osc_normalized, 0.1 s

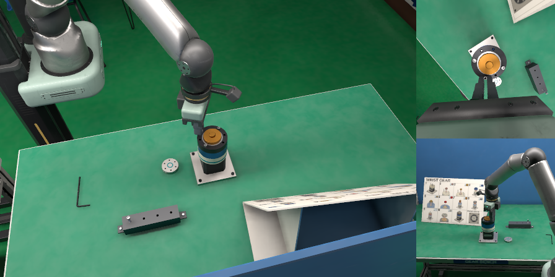R 385 -413 149, 0 0 -100, -43 -90 0, 7. Camera 291 -962 827, 13 60 -79, 97 -23 -2

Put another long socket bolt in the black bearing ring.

[0.004, 0.006, 0.000, 0.000, 0.000, -0.299, 1.00]
